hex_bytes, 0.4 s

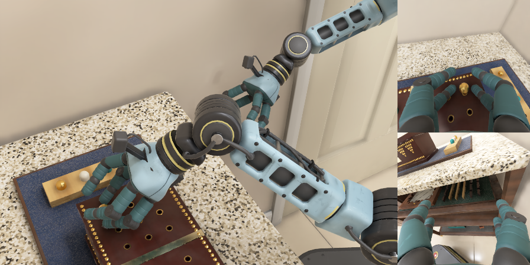R 80 775 837, -66 46 -60, -52 30 80, 112, tips 19 -66 131, 19 66 131, -19 66 131, -19 -66 131. L -144 609 475, -78 61 -15, -22 -4 97, 27, tips 19 21 131, 19 -21 131, -19 -22 131, -19 22 131. Base. Camera 1545, 0 69 72, 100 -1 0

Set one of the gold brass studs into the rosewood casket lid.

80080080080080080000080080080080080080080080080080080080082E8008249F55F16C4C2F800800800800800800800800800800800800800800800
